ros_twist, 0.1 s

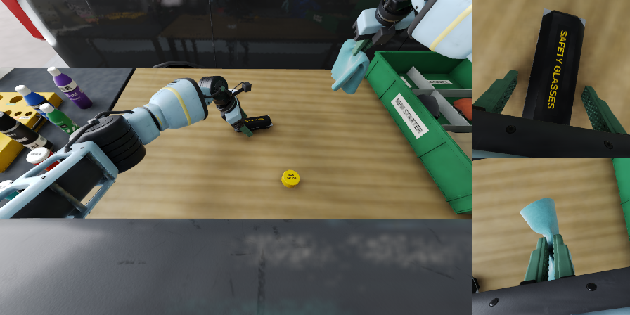R 728 -383 251, 45 -13 -88, 0 -99 14, 8. L 631 -40 21, 8 -54 -84, -99 -17 1, 87. Base. Head 0 58. Camera 164 0 518, 53 0 -85, 0 -100 0

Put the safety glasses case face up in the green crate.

right_twist: {linear: {x: 0.000, y: 0.000, z: 0.000}, angular: {x: 0.00, y: 0.00, z: 0.00}}
right_gripper: {position: 0.005}
left_twist: {linear: {x: 0.000, y: -0.004, z: 0.005}, angular: {x: 0.00, y: 0.00, z: 0.00}}
left_gripper: {position: 0.080}
cmd_vel: {linear: {x: 0.000, y: 0.000}, angular: {z: 0.00}}
head: {pan: 0.00, tilt: 0.00}
